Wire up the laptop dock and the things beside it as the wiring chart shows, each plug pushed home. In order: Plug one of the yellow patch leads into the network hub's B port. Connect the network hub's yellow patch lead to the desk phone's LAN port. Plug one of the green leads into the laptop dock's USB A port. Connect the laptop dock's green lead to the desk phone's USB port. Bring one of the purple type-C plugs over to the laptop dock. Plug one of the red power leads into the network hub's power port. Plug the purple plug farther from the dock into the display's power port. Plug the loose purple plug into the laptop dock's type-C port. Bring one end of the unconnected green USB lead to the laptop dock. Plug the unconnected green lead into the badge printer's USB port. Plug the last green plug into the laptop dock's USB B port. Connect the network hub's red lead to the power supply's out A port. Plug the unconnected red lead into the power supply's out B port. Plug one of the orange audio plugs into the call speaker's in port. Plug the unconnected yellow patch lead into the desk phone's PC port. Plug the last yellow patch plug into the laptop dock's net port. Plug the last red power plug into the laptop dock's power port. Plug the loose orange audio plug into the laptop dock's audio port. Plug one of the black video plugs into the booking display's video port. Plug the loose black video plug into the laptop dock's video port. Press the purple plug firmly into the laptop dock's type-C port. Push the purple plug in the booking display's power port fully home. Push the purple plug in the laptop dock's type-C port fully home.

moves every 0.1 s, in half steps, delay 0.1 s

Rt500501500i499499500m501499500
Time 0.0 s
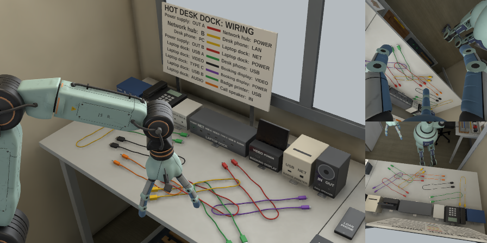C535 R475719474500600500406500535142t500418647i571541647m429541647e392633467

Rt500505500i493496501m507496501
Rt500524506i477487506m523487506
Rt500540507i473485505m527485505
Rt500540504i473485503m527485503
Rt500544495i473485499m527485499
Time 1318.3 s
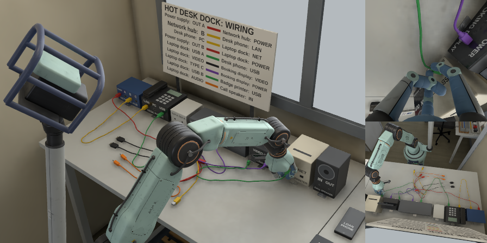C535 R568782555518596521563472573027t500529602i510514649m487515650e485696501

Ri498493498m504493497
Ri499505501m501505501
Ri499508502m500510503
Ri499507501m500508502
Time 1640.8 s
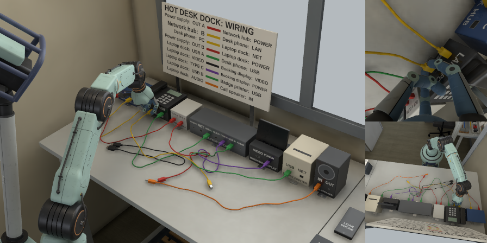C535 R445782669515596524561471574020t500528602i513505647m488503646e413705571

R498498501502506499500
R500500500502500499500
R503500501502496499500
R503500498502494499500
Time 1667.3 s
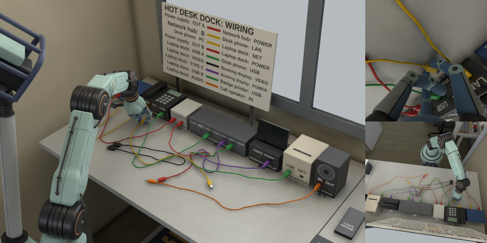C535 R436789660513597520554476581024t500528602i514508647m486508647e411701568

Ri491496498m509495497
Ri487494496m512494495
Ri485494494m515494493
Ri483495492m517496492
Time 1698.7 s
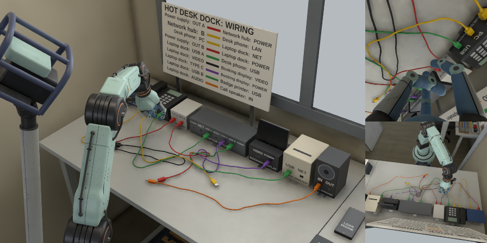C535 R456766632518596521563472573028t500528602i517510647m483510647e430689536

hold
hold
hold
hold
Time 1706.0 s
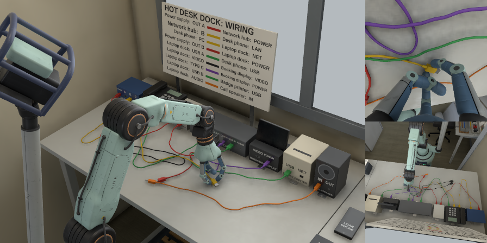C535 R507789566511597480544478413027t500529602i516509647m484509647e446688523

Ri493497499m507497499
Ri490496497m510496497
Ri486495495m513495495
Ri484495493m515494493
Ri482495490m517495491
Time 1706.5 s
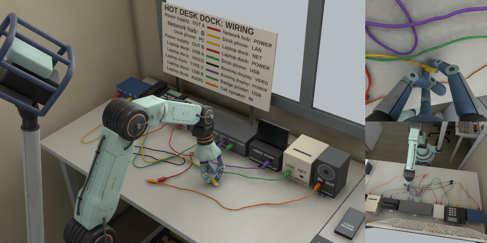C535 R507789566511597480544477413022t500528602i513506648m487506648e446688523

Ri481496489m520496490
hold
hold
R506498487499498503500
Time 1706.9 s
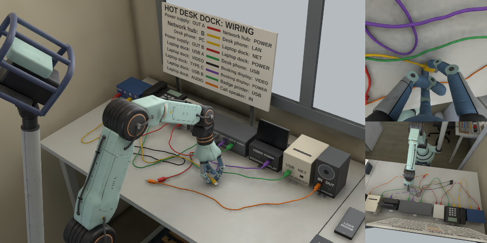C535 R507789566511597480544477413021t500528602i512504647m487504648e446688523

R512492477499496503500
R515488470500494500500
R515488470
R518488471500494500500
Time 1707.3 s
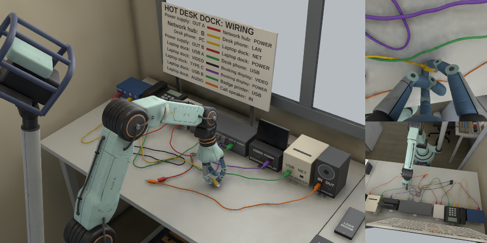C535 R509787562510597480546478414021t500529602i512504647m487504648e446687521

R517486474500492500500
R516486477500490500500
R516486479498488501500
R514486485498486501500
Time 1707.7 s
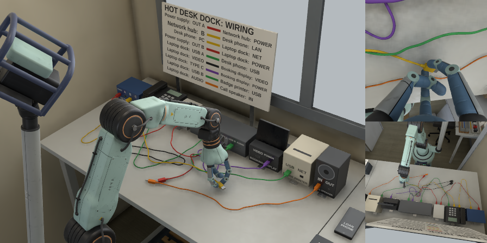C535 R513784556511598481551478417020t500528602i512504647m487504648e445686518

R514484492499482498500
R511482498499478498500
R509484504500476500500
R508484509500474500500
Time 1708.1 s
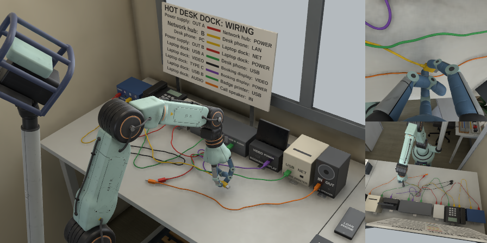C535 R516781554514597482562477425021t500529602i512504647m487504648e444685516

R506484515500470500500
R505484520500466500500
R504484523500466500500
R502484527500464500500
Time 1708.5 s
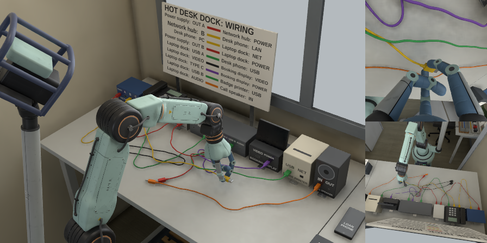C535 R517777557517597486577478441021t500529602i512504647m487504648e443684516

R500484528500464500500
R499486526502464499500
R501486525502464499500
R500486523500464500500
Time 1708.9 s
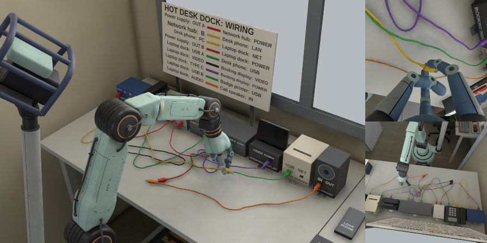C535 R518774563521597491591478464021t500529602i512504647m487504648e442684516

R498488524501464502500
R497490523501464502500
R498490520500464500500
R497490518500466500500
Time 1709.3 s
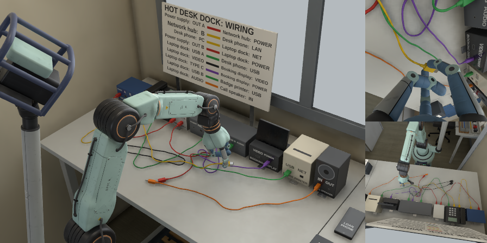C535 R518771568522598498597478490021t500529602i512504647m487504648e442683516

R495492519500468500500
R494492517502468499500
R496494516502468499500
R495494515500468500500
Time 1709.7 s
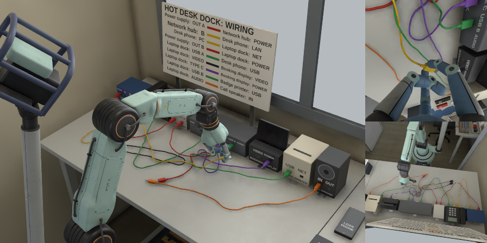C535 R517770573522598504596478515020t500528602i512504647m487504648e441683515

R492496514500468500500
R492496514501468502500
R492496514500468500500
R492496514500470500500
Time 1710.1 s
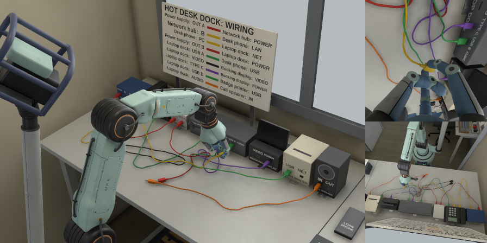C535 R515768576520598509590478539021t500529602i512504647m487504648e440683515

R489496513500470500500
R489498513500468500500
R489500513500468500500
R489498513501470502500
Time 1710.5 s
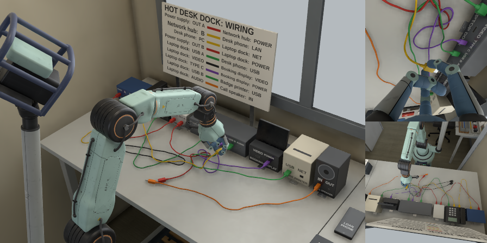C535 R513768579518597513578478559021t500529602i512504647m487504648e440683515

R489498513501470502500
R487500514500468500500
R487500514500470500500
R487500514500470500500
